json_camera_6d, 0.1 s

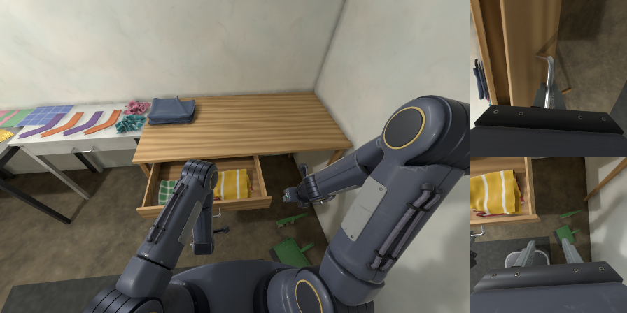R 234 171 745, -3 36 93, 100 -7 6, 55. L -134 299 911, -7 -15 99, 7 99 16, 12. Base. Head -6 49. Camera 1598, 0 -66 -75
{"right": {"position": [0.234, 0.171, 0.745], "rotation": [-0.091, -0.929, 0.359, 0.995, -0.075, 0.060], "gripper": 0.055}, "left": {"position": [-0.134, 0.299, 0.911], "rotation": [0.995, -0.078, 0.062, 0.067, 0.985, 0.158], "gripper": 0.012}, "base": [0.000, 0.000, 0.000], "head": [-0.098, 0.851]}

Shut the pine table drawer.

{"right": {"position": [0.234, 0.170, 0.745], "rotation": [-0.091, -0.928, 0.360, 0.995, -0.075, 0.060], "gripper": 0.055}, "left": {"position": [-0.137, 0.282, 0.926], "rotation": [0.995, -0.078, 0.061, 0.067, 0.985, 0.160], "gripper": 0.000}, "base": [0.000, 0.000, 0.000], "head": [-0.099, 0.851]}
